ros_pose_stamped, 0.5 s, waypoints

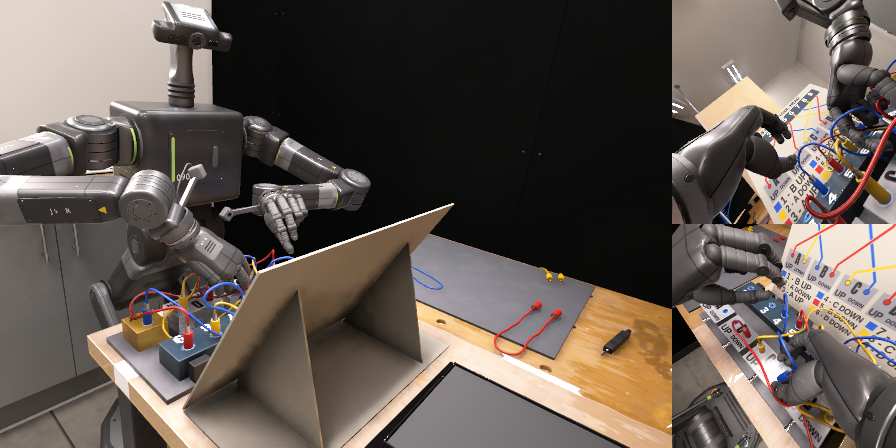R 417 -150 935, -41 38 -83, 86 47 -21, 32, tips 15 24 124, 24 70 125, 6 71 125, -10 40 66, -22 39 59. L 480 -53 1009, 81 -27 -52, -39 41 -82, 26, tips 15 -26 125, 23 -68 126, 7 -67 126, -10 -41 66, -22 -39 59. Base. Camera 1003 -562 1292, -60 74 -32, 76 65 8
right_pose: {position: {x: 0.4170, y: -0.1504, z: 0.9346}, orientation: {x: -0.514, y: -0.807, z: -0.053, w: 0.287}}
right_gripper: {position: 0.0320}
right_thumb: {thumb_x: 0.0149, thumb_y: 0.0235, thumb_z: 0.1241}
right_index: {index_x: 0.0236, index_y: 0.0704, index_z: 0.1252}
right_middle: {middle_x: 0.0063, middle_y: 0.0706, middle_z: 0.1250}
right_ring: {ring_x: -0.0100, ring_y: 0.0399, ring_z: 0.0662}
right_little: {little_x: -0.0216, little_y: 0.0394, little_z: 0.0594}
left_pose: {position: {x: 0.4804, y: -0.0530, z: 1.0092}, orientation: {x: -0.410, y: 0.770, z: -0.354, w: 0.338}}
left_gripper: {position: 0.0260}
left_thumb: {thumb_x: 0.0149, thumb_y: -0.0265, thumb_z: 0.1247}
left_index: {index_x: 0.0235, index_y: -0.0675, index_z: 0.1255}
left_middle: {middle_x: 0.0066, middle_y: -0.0674, middle_z: 0.1255}
left_ring: {ring_x: -0.0099, ring_y: -0.0407, ring_z: 0.0663}
left_little: {little_x: -0.0216, little_y: -0.0390, little_z: 0.0593}
base: {forward: 0.0000, left: 0.0000, turn_left: 0.000}

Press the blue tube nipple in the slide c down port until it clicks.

right_pose: {position: {x: 0.4196, y: -0.1584, z: 0.9326}, orientation: {x: -0.510, y: -0.765, z: -0.081, w: 0.385}}
right_gripper: {position: 0.0324}
right_thumb: {thumb_x: 0.0146, thumb_y: 0.0237, thumb_z: 0.1247}
right_index: {index_x: 0.0236, index_y: 0.0703, index_z: 0.1252}
right_middle: {middle_x: 0.0063, middle_y: 0.0707, middle_z: 0.1250}
right_ring: {ring_x: -0.0100, ring_y: 0.0399, ring_z: 0.0663}
right_little: {little_x: -0.0215, little_y: 0.0392, little_z: 0.0593}
left_gripper: {position: 0.0261}
left_thumb: {thumb_x: 0.0150, thumb_y: -0.0265, thumb_z: 0.1247}
left_index: {index_x: 0.0235, index_y: -0.0678, index_z: 0.1256}
left_middle: {middle_x: 0.0065, middle_y: -0.0668, middle_z: 0.1255}
left_ring: {ring_x: -0.0099, ring_y: -0.0407, ring_z: 0.0665}
left_little: {little_x: -0.0214, little_y: -0.0390, little_z: 0.0593}
base: {forward: 0.0001, left: 0.0000, turn_left: 0.000}
